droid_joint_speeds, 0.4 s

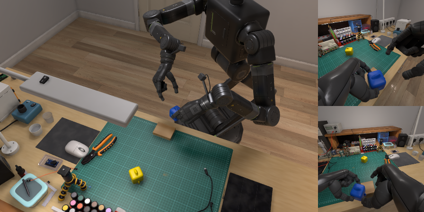R joints 84 4 -80 93 48 -57 91, 466 226 181, -16 59 -79, 96 27 1, 41, tips 15 8 125, 15 85 125, 6 44 74, -10 40 66, -21 39 60. L joints 8 38 14 127 52 -78 46, 447 291 114, 17 -55 -82, -96 -29 0, 28, tips 15 -16 124, 15 -75 125, 6 -45 63, -10 -43 56, -22 -42 51. Torso joints 221. Camera 804 898 929, -27 -62 -74, -92 38 2

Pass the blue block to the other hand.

[-0.02, -0.05, -0.05, -0.08, 0.01, 0.01, -0.09, 0.57, 0.000, 0.000, 0.000, 0.000, 0.000, 0.000, 0.000, 0.000, 0.000, 0.000, 0.000, 0.000, 0.000, 0.000, 0.000, -0.01, 0.00, 0.01, 0.00, 0.02, 0.01, -0.02, 0.86, 0.000, 0.000, 0.000, 0.000, 0.000, 0.000, 0.000, 0.000, 0.000, 0.000, 0.000, 0.000, 0.000, 0.000, 0.000, 0.000]
